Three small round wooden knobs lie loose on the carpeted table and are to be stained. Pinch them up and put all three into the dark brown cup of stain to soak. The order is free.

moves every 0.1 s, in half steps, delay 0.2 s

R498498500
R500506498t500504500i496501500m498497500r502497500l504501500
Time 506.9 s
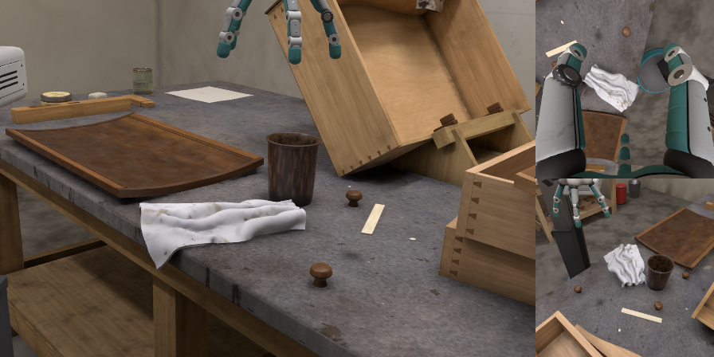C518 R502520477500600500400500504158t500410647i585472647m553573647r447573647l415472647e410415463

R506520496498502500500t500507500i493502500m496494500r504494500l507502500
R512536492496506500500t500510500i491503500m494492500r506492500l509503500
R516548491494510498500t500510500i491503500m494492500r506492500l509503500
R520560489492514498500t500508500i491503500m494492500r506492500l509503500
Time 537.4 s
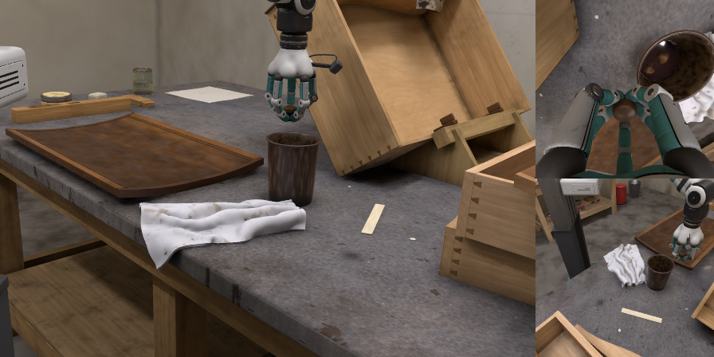C518 R515566571501600503403501476014t500484644i515495643m509512643r491512644l486495644e441466511

R501508430
R500514452498502502500
R499514472t500502499i496501498m498497498r502497498l504501498
R498508488t500499500i499500500m500499500r500499500l501500500
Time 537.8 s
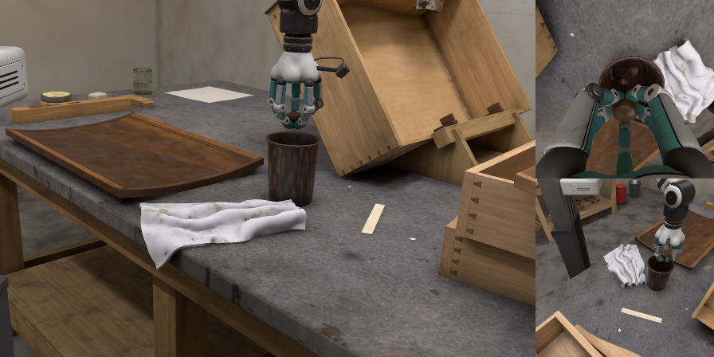C518 R516567554500600501402501478014t500484644i515495643m509512643r491512644l486495644e441456503

Ri501500500m500501500r500501500l499500500
Rm500501500r500501500
hold
hold
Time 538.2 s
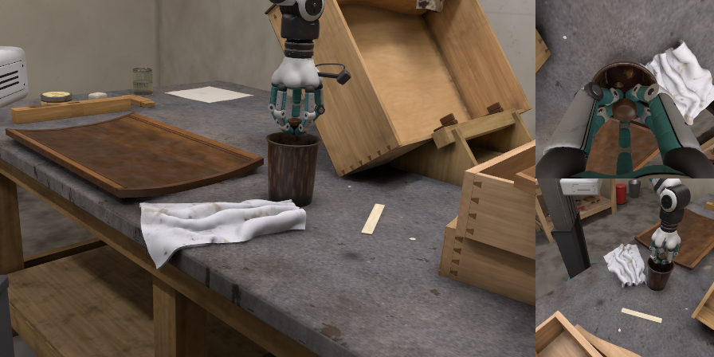C518 R516569552500600500402500479017t500483644i516495644m510513644r491513644l485495644e442456501

R498512500t500497500i503499500m502502500r498502500l497499500
R500524502t500491501i509497501m505507501r494507501l491497501
R500518502498500498500t500488502i512496502m508510502r492510502l487496502
Rm506508502
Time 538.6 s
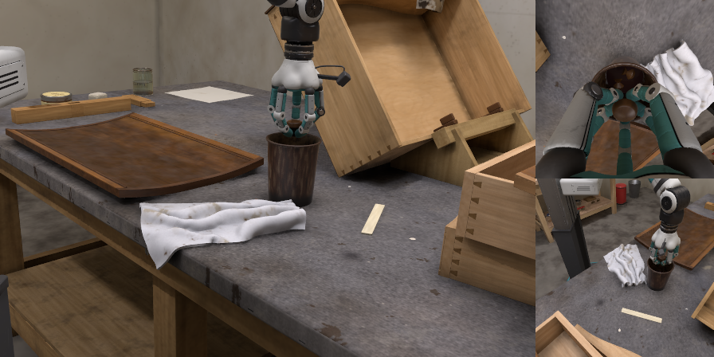C518 R516571552500600500402500479020t500481644i517494644m511515644r490514644l483495644e443457502

R498498498t500495501r496505501
Ri503499501m502503501r498503501
hold
Rl499500501
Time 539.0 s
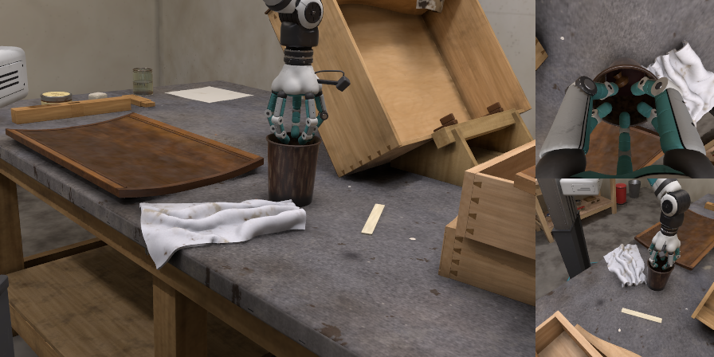C518 R516573552501600499402501479043t500470646i528491646m517523646r482524646l472491646e443459503

Rt500499500
R496498500
hold
hold
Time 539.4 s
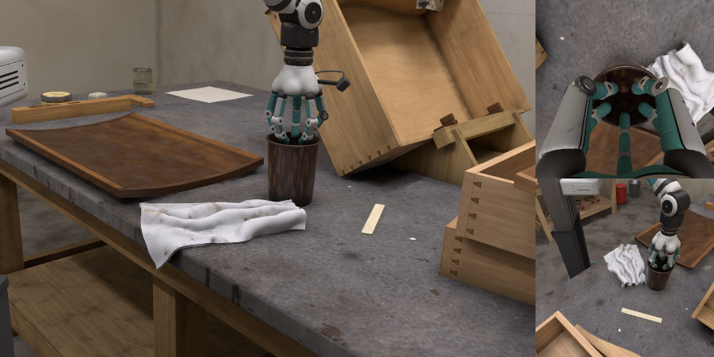C518 R516573552501600499402501479045t500469646i529490646m518525646r482525647l470491647e443459503

hold
hold
R498494498
R498482498
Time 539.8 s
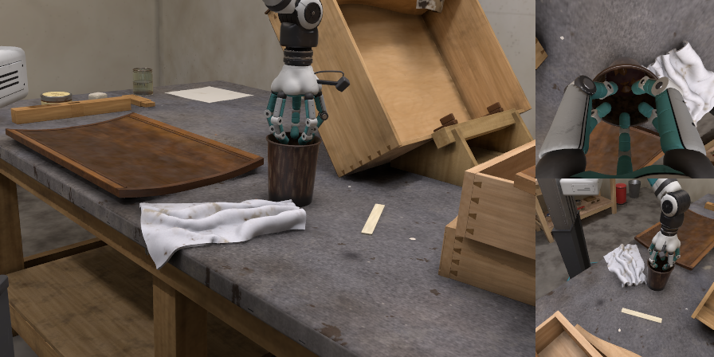C518 R516573553501600499402501479045t500469646i529490646m518525646r482525647l470491647e443459503

R498466498t500498500i502499500m501502500r499502500l498499500
R494446498t500494500i506498500m503505500r497505500l495498500
R490432500t500491500i509497500m505507500r495507500l492497500
R488420504t500490500i510497500m506509500r494509500l490497500
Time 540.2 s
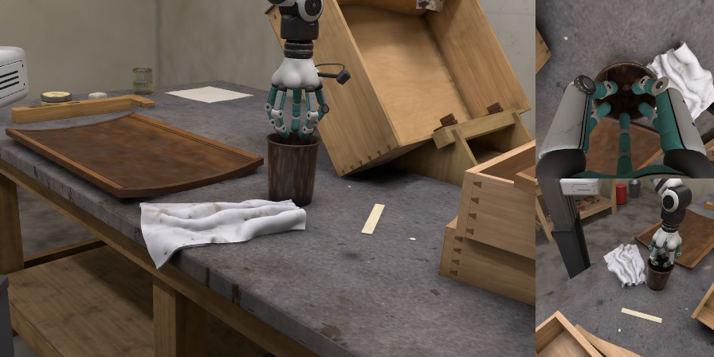C518 R516568553501600500402501479048t500468646i530490646m519526647r481526647l469490647e442457502

R486416503t500490500i511497500m507509500r493509500l489496500
R486420503t500490500i511497500m507509500r493509500l489496500
R490432502
R494452500t500496500r497504500
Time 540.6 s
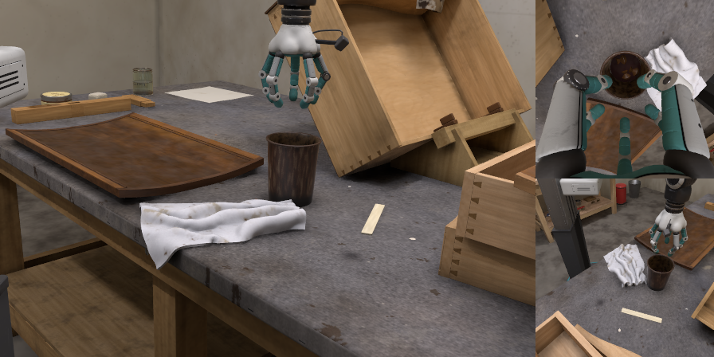C518 R514553553501600500402501479069t500457646i540487646m525534647r475534647l460487647e438448500

R496468498
R496482498
R498492498
hold
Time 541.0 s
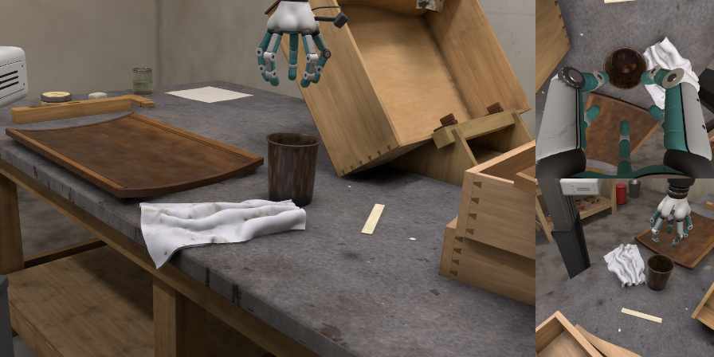C518 R513542554501600500402501479084t500450646i548485646m529540647r471540647l452484647e435444498

hold
hold
hold
hold
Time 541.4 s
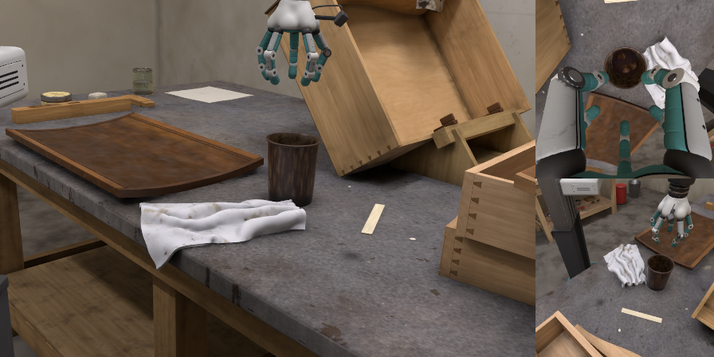C518 R513542554501600499402501479084t500450646i548485646m529540647r470541647l452484647e435444498

hold
hold
hold
hold
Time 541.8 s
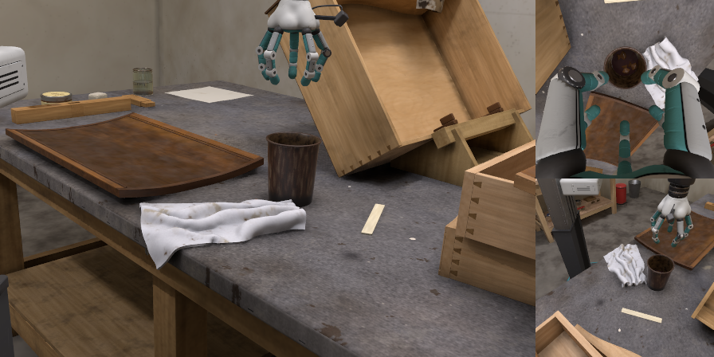C518 R513542554501600499402500479084t500450646i548485646m529540647r470541647l452484647e435444498

hold
hold
hold
hold
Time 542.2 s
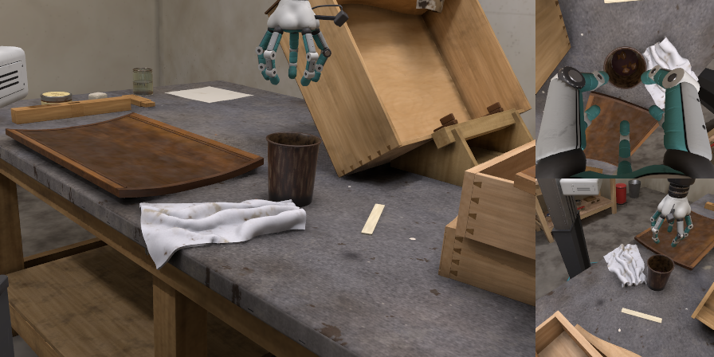C518 R513542554501600499402501479084t500450646i548485646m529540647r470541647l452484647e435444498

hold
hold
hold
hold
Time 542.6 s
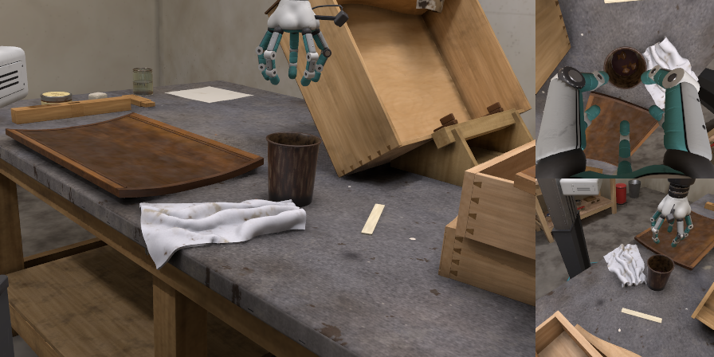C518 R513542554501600499402500479084t500450646i548485646m529540647r470541647l452484647e435444498

done
